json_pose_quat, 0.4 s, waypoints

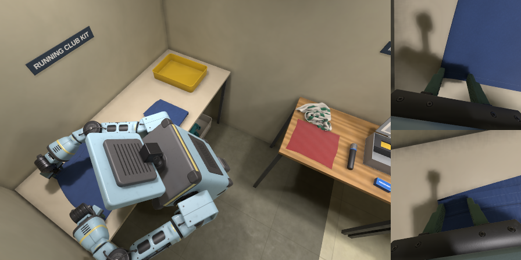R 715 -401 31, 18 -29 -94, -80 -60 3, 48. L 538 7 26, 0 1 -100, -79 -61 -1, 48. Base. Camera 143 403 1204, -25 -50 -83, -90 44 0
{"right": {"position": [0.715, -0.401, 0.031], "rotation": [0.089, 0.883, -0.437, 0.148], "gripper": 0.048}, "left": {"position": [0.538, 0.007, 0.026], "rotation": [0.003, -0.896, 0.443, 0.000], "gripper": 0.048}, "base": [0.000, 0.000, 0.000]}

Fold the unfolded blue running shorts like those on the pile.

{"right": {"position": [0.717, -0.404, 0.021]}, "left": {"position": [0.537, 0.007, 0.015]}}
